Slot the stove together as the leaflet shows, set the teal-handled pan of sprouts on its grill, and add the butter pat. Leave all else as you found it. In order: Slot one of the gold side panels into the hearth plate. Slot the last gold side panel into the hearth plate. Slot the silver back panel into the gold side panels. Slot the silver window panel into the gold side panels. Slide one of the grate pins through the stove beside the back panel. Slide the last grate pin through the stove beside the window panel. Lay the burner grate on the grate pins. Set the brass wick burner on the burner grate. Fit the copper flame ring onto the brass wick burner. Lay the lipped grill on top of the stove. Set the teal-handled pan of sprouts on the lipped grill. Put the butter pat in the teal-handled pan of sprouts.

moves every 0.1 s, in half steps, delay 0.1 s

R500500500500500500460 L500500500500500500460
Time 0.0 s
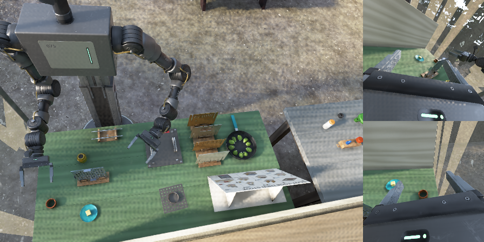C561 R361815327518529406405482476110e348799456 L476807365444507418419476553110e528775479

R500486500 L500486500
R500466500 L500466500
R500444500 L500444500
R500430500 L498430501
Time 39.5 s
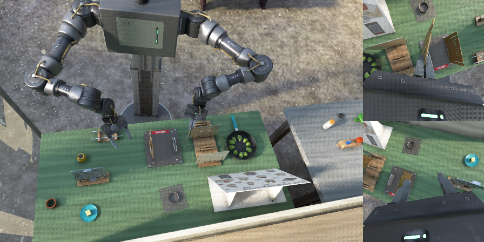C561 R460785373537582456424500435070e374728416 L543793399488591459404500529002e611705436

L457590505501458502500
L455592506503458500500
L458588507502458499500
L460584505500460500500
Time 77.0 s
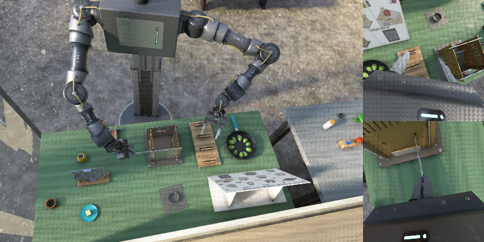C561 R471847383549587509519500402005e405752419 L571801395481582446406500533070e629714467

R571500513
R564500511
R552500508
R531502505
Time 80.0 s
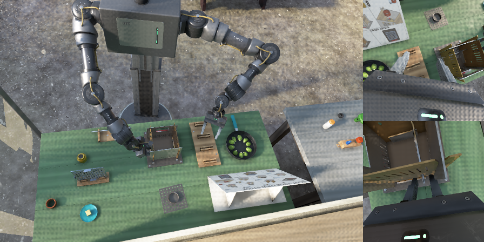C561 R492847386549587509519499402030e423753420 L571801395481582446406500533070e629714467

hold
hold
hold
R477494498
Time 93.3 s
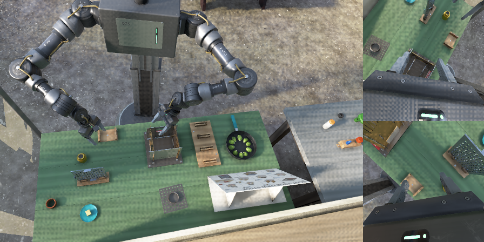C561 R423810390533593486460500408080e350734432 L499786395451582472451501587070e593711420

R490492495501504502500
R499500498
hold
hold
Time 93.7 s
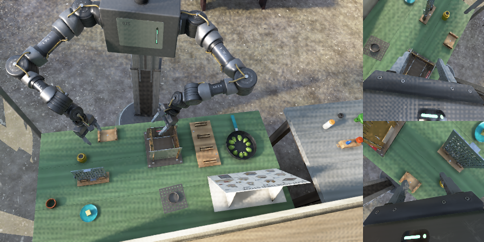C561 R419807389531594485456500410080e349731433 L499786395450582471451500587070e593711420

hold
hold
L500500500 B506500504
B517500512
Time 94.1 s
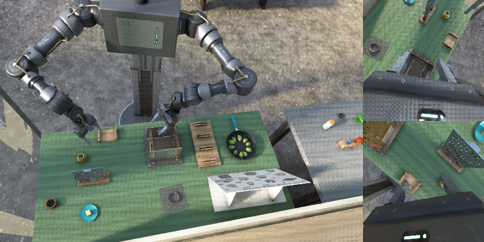C561 R419808389531594485456500410080e349732432 L499785395450582471451501587070e593711420

B529501521
B540501529
R505506488 B549502535
L505504493 B557502540
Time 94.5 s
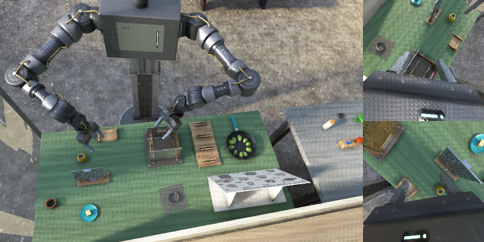C561 R426807376532594486461500408080e354732415 L505785387452582468446501584070e598711416

R504500499500498500500 B562502544
B565503546
B564503547
B564503546
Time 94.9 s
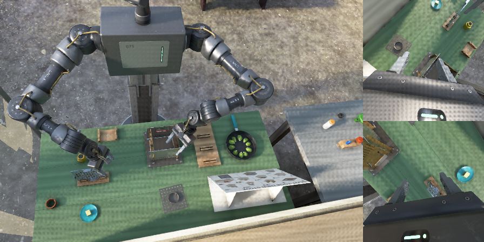C561 R446808345533594491473500404080e368732376 L522786366456582463436501577070e611711407

B559502540
B552502537
B543501531
B532501523
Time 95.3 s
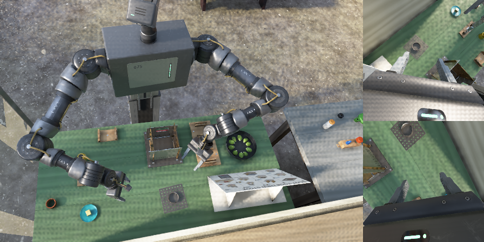C561 R472808315534594496487500401080e392732333 L545786346462582458426500567070e627711399

B521501514
R495496507 L495496507 B508500508
R494496505 B497500510
R494496505 B486500524
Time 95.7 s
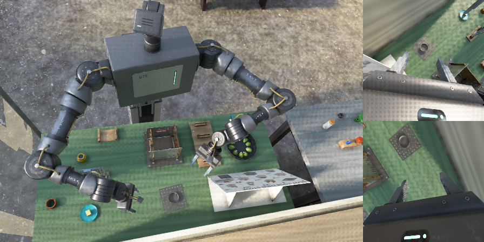C561 R479808308534594497490500400080e397732325 L551786341463582456424500565070e630711398

R500496506 B478500543
B471499559
R508496506 L506498508 B466498570
B464498573
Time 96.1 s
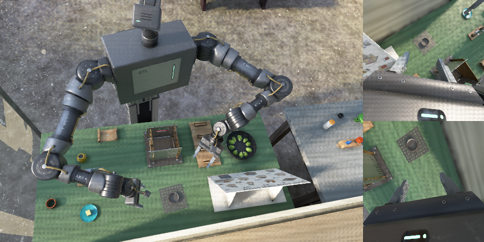C561 R489808315534594500500500400080e406732324 L557786356468582453418500557070e632711420

L501498504 B464498571
B468498563
B474499552
B481499536
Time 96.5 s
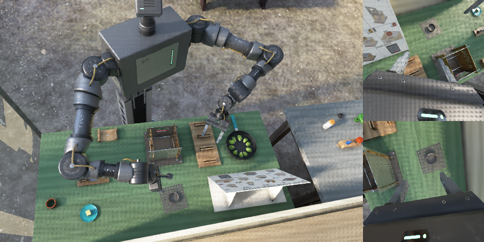C561 R512807335533594507522500403080e431732325 L570785390479582446407501537070e627711471

R500504494 L501504492 B490500519
R500504494
L501502492
R498502494
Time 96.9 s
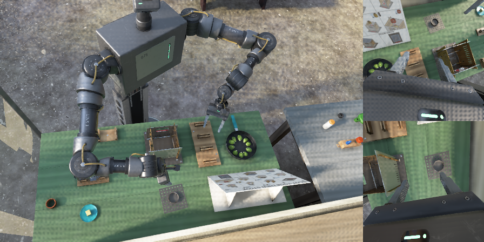C561 R516807340533594509527500404080e434732325 L571785397482582445405501532070e625711478

hold
hold
hold
hold
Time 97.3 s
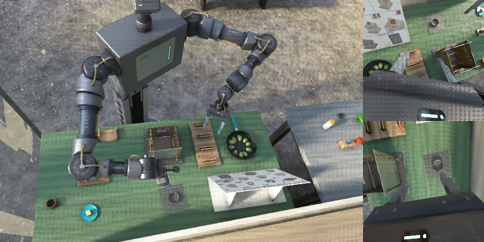C561 R516808339533594509527500404080e433731325 L571786396482582446405501533070e625711477

hold
hold
hold
R509522489
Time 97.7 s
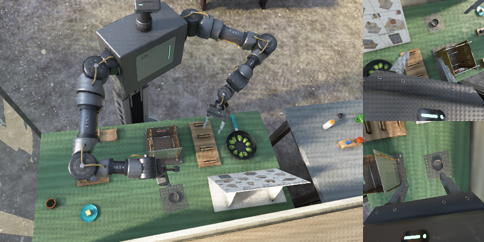C561 R516808339533594509527500404080e433731325 L571786396482582446405500533070e625711477

R522548476
R536576462
R545590451
R545598448
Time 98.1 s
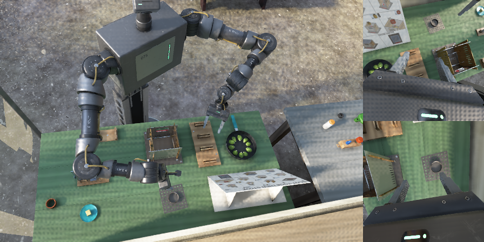C561 R520818334533594510527500404080e440738327 L571785396482582446405501533070e625711477

R544596450
R536576459
R525556471
R514530483
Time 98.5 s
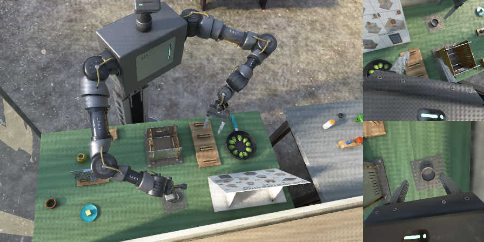C561 R528834325533594510527501404080e450743331 L571786396482582446405501533070e625711477

hold
hold
hold
hold
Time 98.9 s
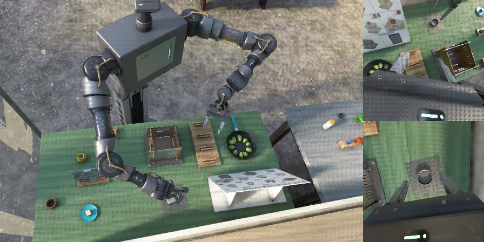C561 R530837323533594510527500404080e454745332 L571786396482582446405500533070e625711477

hold
R498522501498502504500
R498544501498502510500
R497562503496500514500
